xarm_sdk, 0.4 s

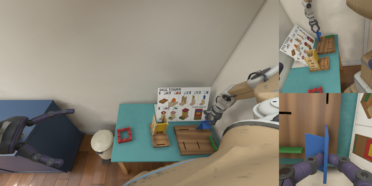R 185 -660 161, 1 -1 -100, 88 -47 1, 0, tips 0 -8 146, 0 8 147. L 321 82 538, -29 -86 -43, -89 41 -22, 126, tips 0 75 146, 0 -74 147. Base. Camera 84 -43 867, 60 -35 -72, -50 -86 0
right.set_servo_cartesian([184.7, -660.2, 160.9, 179.2, -0.1, 61.8])
right.set_gripper_position(2)
right.move_thumb(0.0, -8.4, 145.7)
right.move_index(0.0, 8.4, 146.5)
left.set_servo_cartesian([321.3, 82.0, 537.9, -153.3, -61.3, -138.4])
left.set_gripper_position(850)
left.move_thumb(0.0, 74.6, 146.0)
left.move_index(0.0, -74.1, 146.5)
base.move(0.0, 0.0, 0.0)

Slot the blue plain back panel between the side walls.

right.set_servo_cartesian([185.0, -660.6, 180.4, 179.2, -0.1, 61.8])
right.set_gripper_position(0)
right.move_thumb(0.0, 5.5, 139.4)
right.move_index(0.0, -12.7, 135.2)
left.set_servo_cartesian([321.4, 81.8, 538.0, -153.1, -61.4, -138.6])
